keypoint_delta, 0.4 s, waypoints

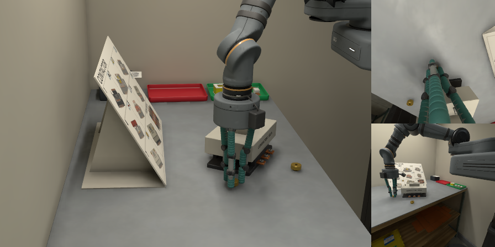R 117 557 1103, 0 100 0, -98 0 -19, 23. Base. Camera 1427, 0 36 93, 100 -1 0

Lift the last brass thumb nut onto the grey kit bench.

R500503500512500502488500498
